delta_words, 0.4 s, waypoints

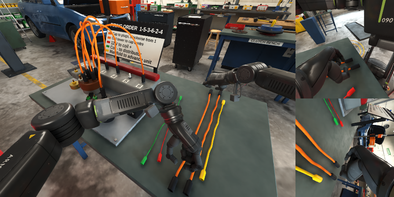R 355 388 550, 36 80 49, -84 4 55, 8, tips 17 31 106, 18 63 108, 6 44 74, -10 40 66, -21 39 60. L 96 393 153, -17 89 -42, -84 9 54, 8, tips 18 -30 107, 18 -64 108, 6 -43 74, -10 -40 66, -21 -39 59. Base. Head 0 30. Camera 447, 0 64 77, 100 0 0

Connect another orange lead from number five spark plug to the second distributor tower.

R right 5 down 43 away 11 tipnear 1 ccw 2 tipright 1 open 1t500500499i500499499m500500500r500500500l501500500 L left 5 down 37 near 9 tipnear 2 tipright 2 open 1t500500500i500501500m500500500r500500500l500500499 B500500500 E499501
